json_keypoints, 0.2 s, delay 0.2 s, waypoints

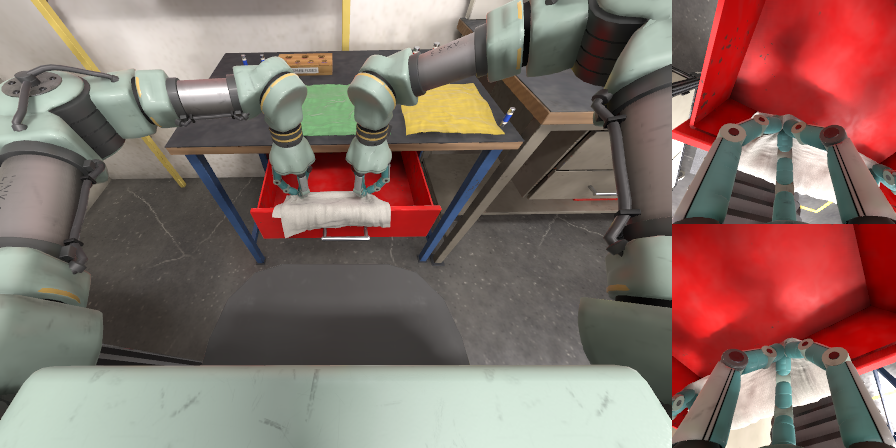R 493 -83 763, 0 -1 -100, -86 -51 1, 0, tips 0 -8 144, 10 4 143, -5 2 144. L 492 79 763, 0 0 -100, 87 -50 0, 1, tips 0 8 145, 11 -5 145, -5 -2 144. Base. Head 0 55. Camera 98 -17 1189, 57 1 -82, 0 -100 -1
{"right": {"points": [493.2, -81.8, 883.0, 501.5, -77.4, 762.9, 484.3, -87.6, 763.0], "thumb": [0.0, -7.5, 144.4], "index": [9.9, 3.9, 143.1], "middle": [-5.4, 2.1, 144.1]}, "left": {"points": [492.0, 79.5, 883.1, 500.9, 73.8, 763.1, 482.7, 84.2, 763.1], "thumb": [0.0, 7.7, 144.7], "index": [11.0, -5.4, 144.8], "middle": [-5.3, -1.8, 143.6]}, "base": [0.0, 0.0, 0.000], "head": [-0.002, 0.961]}

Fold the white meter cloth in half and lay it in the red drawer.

{"right": {"points": [506.9, -82.5, 853.0, 516.6, -77.5, 733.0, 499.2, -87.5, 732.9], "thumb": [0.0, 3.4, 138.2], "index": [-2.6, -1.6, 136.5], "middle": [9.3, -4.8, 134.7]}, "left": {"points": [506.0, 79.5, 853.1, 515.5, 74.0, 733.2, 498.1, 84.0, 733.0], "thumb": [0.0, -2.9, 138.3], "index": [-4.7, 2.9, 135.4], "middle": [6.9, 4.2, 134.9]}, "base": [0.2, 0.5, 0.000]}
